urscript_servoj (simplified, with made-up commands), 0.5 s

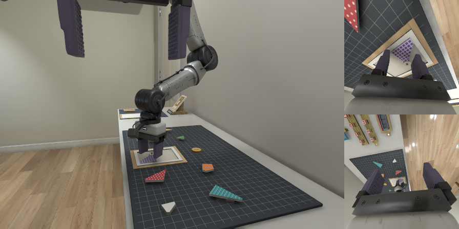R joints 55 -7 -51 53 37 -96 44, 600 49 338, 0 0 -100, 0 -100 0, 94. L joints 1 28 -61 95 15 -70 9, 219 136 45, 0 0 -100, -76 -65 0, 53. Torso joints 711. Base. Camera 821 32 314, -93 28 -22, 28 96 1
right: servoj([0.9558, -0.1247, -0.8944, 0.9181, 0.6373, -1.6738, 0.7671])
right: rq_move(0)
left: servoj([0.0141, 0.4917, -1.0699, 1.6496, 0.2595, -1.2264, 0.1637])
left: rq_move(112)
set_torso([0.711])
set_base([0.000, 0.000, 0.0000])

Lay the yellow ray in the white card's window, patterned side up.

left: servoj([-0.0990, 0.6770, -1.2377, 1.8384, 0.1216, -1.1642, -0.0092])
